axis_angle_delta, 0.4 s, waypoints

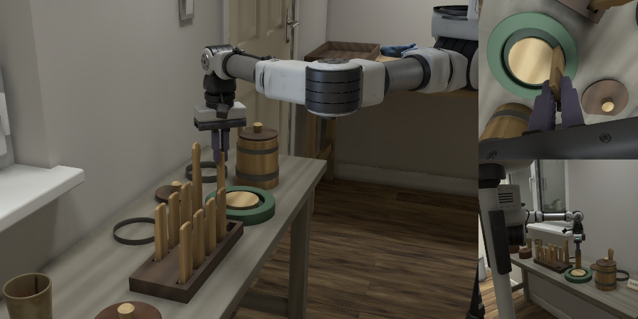R 734 97 148, 0 -1 -100, 76 65 0, 8. Base. Camera 229 1261 613, 34 -87 -35, -93 -37 0

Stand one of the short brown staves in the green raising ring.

position: 0.0 0.0 -1.5; rotation: 0.35 -0.94 -0.05 0.5; gripper: 2.6
base: 0.0 0.0 0.0
